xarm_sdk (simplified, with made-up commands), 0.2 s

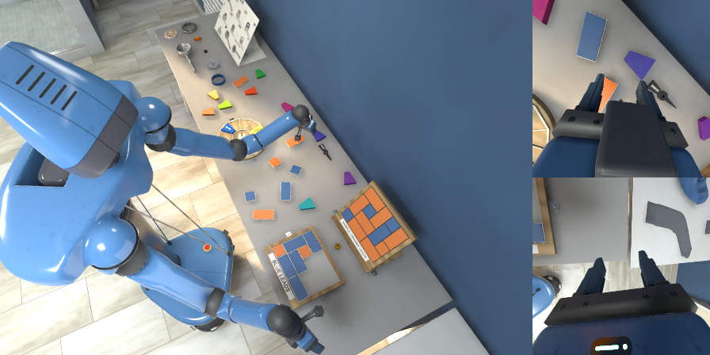R 635 -388 1008, 47 -15 -87, 57 -70 43, 59. L 638 564 906, 22 36 -91, 86 -51 0, 59. Base. Camera 514 -481 2178, -4 51 -86, 100 5 -2
right.set_servo_cartesian([634.7, -387.9, 1008.3, 153.8, -14.3, 46.2])
right.set_gripper_position(536)
left.set_servo_cartesian([638.5, 563.9, 906.2, -179.9, -25.0, 59.2])
left.set_gripper_position(536)
base.move(0.0, 0.0, 0.0)

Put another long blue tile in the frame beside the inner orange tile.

right.set_servo_cartesian([634.7, -388.0, 1008.2, 153.8, -14.3, 46.2])
left.set_servo_cartesian([630.1, 614.5, 905.4, -179.9, -30.6, 54.0])
base.move(0.0, -0.2, 0.0)
